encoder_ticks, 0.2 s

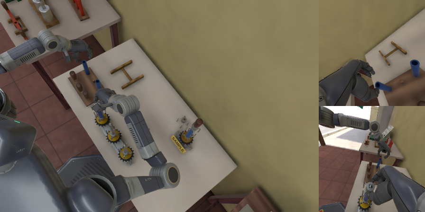R joints 26 52 -75 104 72 -68 13, 352 82 987, -37 23 -90, 49 87 2, 11, tips 14 30 124, 15 67 125, 6 45 63, -10 43 56, -22 42 51. L joints 76 63 -89 89 65 -53 -4, 521 351 905, 0 0 -100, -97 26 0, 40, tips 15 -19 124, 24 -74 125, 6 -74 125, -10 -40 66, -22 -39 60. Torso joints 620. Base. Camera 148 -294 1946, 36 16 -92, 60 -79 10
2349,2645,1190,3228,2872,1271,2200,11,14,30,124,15,67,125,6,45,63,-10,43,56,-22,42,51,2918,2762,1037,3057,2793,1440,2001,40,15,-19,124,24,-74,125,6,-74,125,-10,-40,66,-22,-39,60,620,0,0,2048

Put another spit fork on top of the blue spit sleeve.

2349,2645,1190,3228,2871,1270,2201,0,15,45,119,17,50,121,6,45,63,-11,42,56,-21,41,51,2918,2762,1037,3057,2793,1440,2001,41,15,-19,124,24,-74,125,6,-74,125,-10,-40,66,-21,-39,60,620,0,0,2048
